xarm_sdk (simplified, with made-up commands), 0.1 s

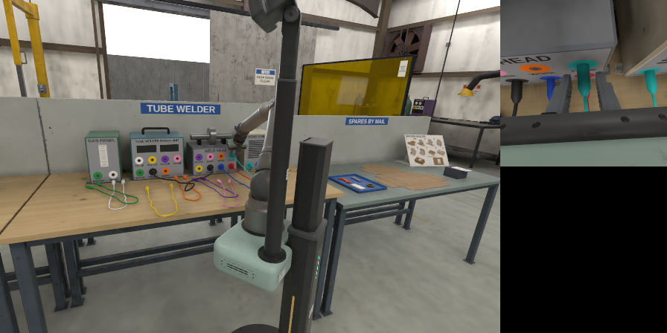R 516 -515 132, 50 -38 -78, -60 -80 0, 31. Base. Camera -348 832 530, 46 -84 -28, -87 -49 5
arm.set_servo_cartesian([515.6, -515.5, 132.2, 179.8, -38.9, -36.6])
arm.set_gripper_position(239)
base.move(0.0, 0.0, 0.0)

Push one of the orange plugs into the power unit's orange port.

arm.set_servo_cartesian([501.5, -499.5, 158.2, 180.0, -38.4, -36.8])
arm.set_gripper_position(277)
base.move(0.1, -0.1, 0.0)
